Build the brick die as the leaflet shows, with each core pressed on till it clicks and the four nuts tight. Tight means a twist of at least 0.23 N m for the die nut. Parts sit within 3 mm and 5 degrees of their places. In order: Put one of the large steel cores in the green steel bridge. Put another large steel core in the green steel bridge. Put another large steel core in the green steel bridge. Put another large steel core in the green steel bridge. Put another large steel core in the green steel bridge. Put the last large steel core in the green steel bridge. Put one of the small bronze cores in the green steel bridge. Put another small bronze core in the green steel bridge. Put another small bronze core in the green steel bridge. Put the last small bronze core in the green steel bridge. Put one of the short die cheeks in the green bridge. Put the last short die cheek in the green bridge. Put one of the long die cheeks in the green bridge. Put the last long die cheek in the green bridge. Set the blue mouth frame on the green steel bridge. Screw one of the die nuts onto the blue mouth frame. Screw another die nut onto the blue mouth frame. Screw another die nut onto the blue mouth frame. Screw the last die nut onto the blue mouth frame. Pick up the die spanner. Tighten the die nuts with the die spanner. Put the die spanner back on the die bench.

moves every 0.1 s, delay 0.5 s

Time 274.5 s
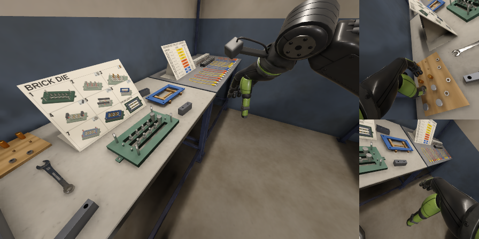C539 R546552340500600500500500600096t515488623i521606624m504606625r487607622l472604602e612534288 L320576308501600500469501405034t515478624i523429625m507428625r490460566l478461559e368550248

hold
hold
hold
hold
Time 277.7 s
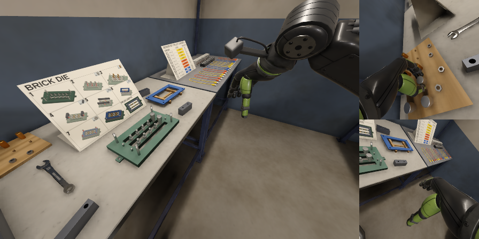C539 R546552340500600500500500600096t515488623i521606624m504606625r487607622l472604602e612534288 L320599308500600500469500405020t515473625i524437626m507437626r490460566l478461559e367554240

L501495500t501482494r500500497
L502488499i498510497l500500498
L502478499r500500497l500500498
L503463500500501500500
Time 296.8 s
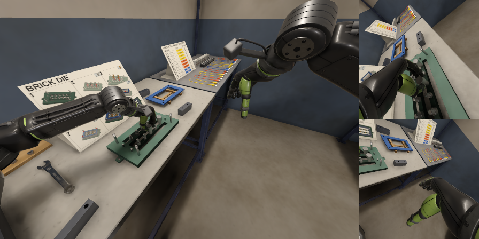C538 R546553341500600500500500600096t515488623i521606624m504606625r487607622l472604602e611534289 L466594359500600504459504409017t514471624i523440625m507439625r490457556l478459551e392556294

hold
hold
hold
L500498499
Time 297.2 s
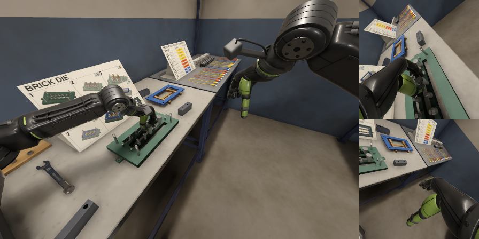C539 R546553340500600499500501600096t515488623i521606624m504606625r487607622l472604602e611534288 L466594359500600503459502409017t514471624i523440625m507439625r490457556l478459551e392555293

Lt501489498i499504499m499505498
Lt500501500i500501500m500501500
Lt500502500i500498500m500498500
Lt500504500i500496500m501496500
Lt500507500i500491500m500490500r500501502l500500501
Lt501506500i500491500r500504504l500501504
Lt501502500i500494500m500495500r500501505l500501503
Lr500501503l501502505
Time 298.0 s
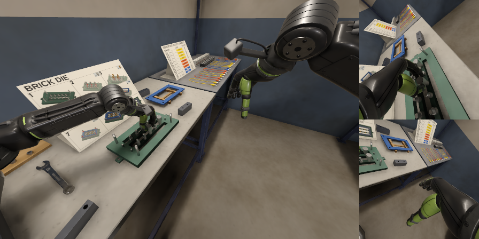C539 R546553340500600500500500600096t515488623i521606624m504606625r487607622l472604602e611534288 L466594358500600503459503409021t514474625i524438625m507437626r490457556l478459551e392555293

Lr500499504l500500503
Lt500499500l500500503
L500497499m499500500r500500503l500500502
L500493499
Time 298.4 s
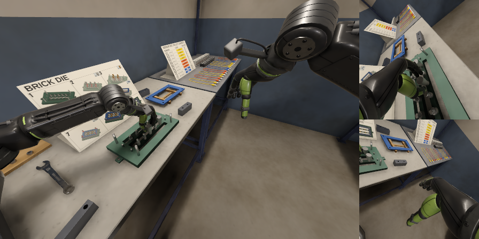C539 R546553340500600500500500600096t515488623i521606624m504606625r487607622l472604602e611534288 L466594358500600503459503409036t515479625i524429625m507428626r490459560l478460554e392555293

L500486499r500500502
L499478498r500500502l501500501
L490472492500494500500r500501501
L474469481500485500500r500501501
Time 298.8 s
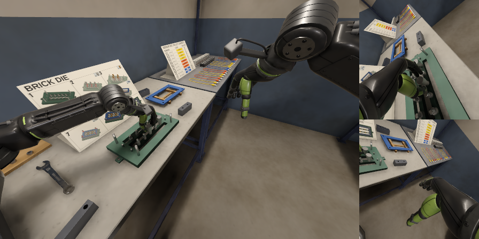C539 R546553340500600499500501600096t515488623i521606624m504606625r487607622l472604602e611534288 L466593358500600503459502409034t515478625i524429625m507428626r490459564l478460558e392555293

L460474470500480499500e475485472
L450485464500478499500
L447495462499478500500
L446499462499477500500
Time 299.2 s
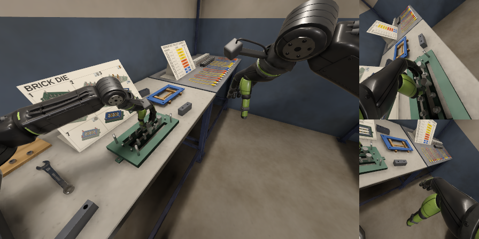C539 R546553340500600499500501600096t515488623i521606624m504606625r487607622l472604602e611534288 L464585357500600503462503408034t515478625i524429625m506428626r490459566l479460559e391552292

L446500461499477500500
L446500461499477500500
L446499461499477500500
L446499461499477500500
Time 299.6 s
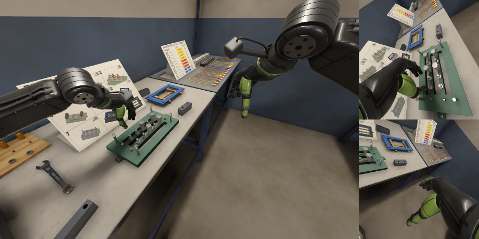C539 R546552340500600500500500600096t515488623i521606624m504606625r487607622l472604602e611534288 L444578343500600503493503400034t515478625i524429625m506428626r490460566l479460559e379548277

L445499462499477500500
L444500465499478500500
L442500470499478500500
L439499479499477500500e500507463
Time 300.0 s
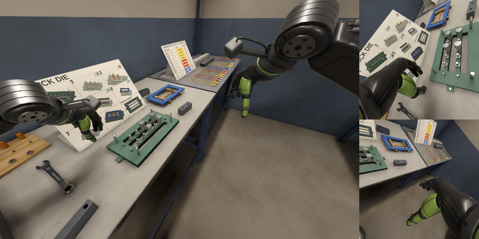C539 R546552340500600499500501600096t515488623i521606624m504606625r487607622l472604602e611534288 L421578327499600503528503404034t515478625i524429625m506428626r490460566l479460559e369551256

L436499488499477500500e501506476
L435500496499477500500e501503486
L435499502500477501500e500500497
L435499505500477501500e498499506
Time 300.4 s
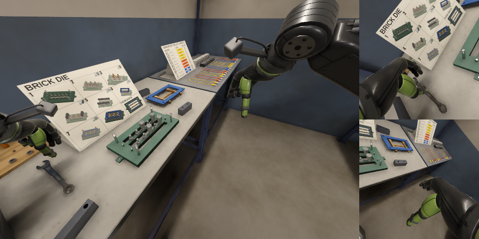C538 R546552340500600500500500600096t515488623i521606624m504606625r487607622l472604602e611534288 L396578312500600502558502419034t515478625i524429625m506428626r490460566l479460559e367554233

L435500505499477500500e498498512
L436499505499477501500e498497517
L436499505500478501500
L436499506500478501500
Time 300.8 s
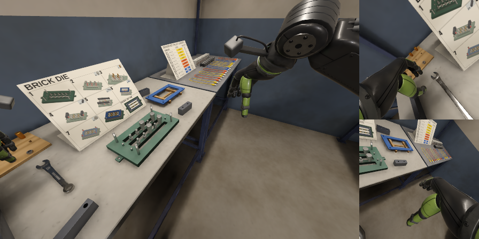C538 R546552340500600500500500600096t515488623i521606624m504606625r487607622l472604602e611534288 L368577309500600501583501444034t515478625i524429625m506428626r490460566l479460559e367555225

L437501506500478501500
L439504506500478501500
L447512505500479502500
L461525504500481502500
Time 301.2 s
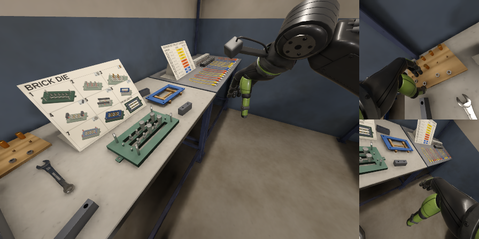C539 R546552340500600500500500600096t515488623i521606624m504606625r487607622l472604602e611534288 L339578311501600500597499475034t515478625i524429625m506428626r490460566l479460559e367554232

L477530502500486502500
L491525501
L499517501
hold
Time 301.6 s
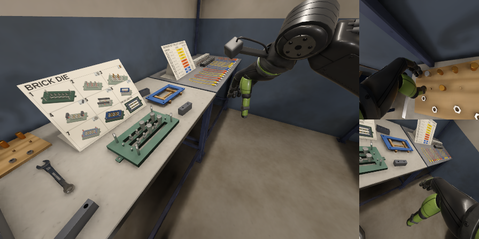C539 R546552340500600500500500600096t515488623i521606624m504606625r487607622l472604602e612534288 L312581313501600500600499508034t515478625i524429625m506428626r490460566l479460559e368553248

hold
L501498500
hold
hold
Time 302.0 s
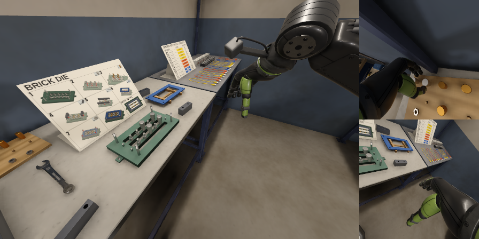C539 R546552340500600500500500600096t515488623i521606624m504606625r487607622l472604602e612534288 L306592314500600500598500521034t515478625i524429625m506428626r490460566l479460559e369554252

hold
L502498500
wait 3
L502504499t500502500i500497500m500498500
L503509498
